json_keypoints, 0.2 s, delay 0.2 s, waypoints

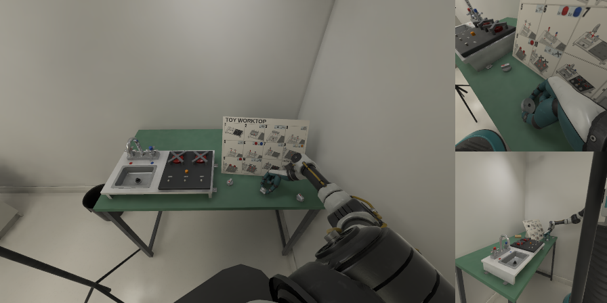R 396 -451 823, -9 65 -76, 98 -6 -17, 16, tips 16 26 124, 15 69 125, 6 45 63, -10 43 56, -22 42 51. Base. Head -30 44. Camera 62 -47 1551, 62 -36 -70, -50 -87 0
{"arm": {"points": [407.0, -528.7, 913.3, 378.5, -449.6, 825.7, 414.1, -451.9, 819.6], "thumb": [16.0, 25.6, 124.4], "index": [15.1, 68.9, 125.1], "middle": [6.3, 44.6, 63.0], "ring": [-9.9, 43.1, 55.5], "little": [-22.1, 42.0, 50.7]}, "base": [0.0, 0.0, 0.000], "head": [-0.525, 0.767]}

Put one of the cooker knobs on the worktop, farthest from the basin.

{"arm": {"points": [406.8, -528.3, 912.5, 378.9, -449.3, 824.7, 413.2, -451.6, 818.8], "thumb": [16.1, 24.7, 124.4], "index": [15.1, 70.1, 125.1], "middle": [6.3, 44.6, 62.9], "ring": [-10.0, 43.3, 55.2], "little": [-21.7, 42.0, 50.9]}, "head": [-0.523, 0.767]}
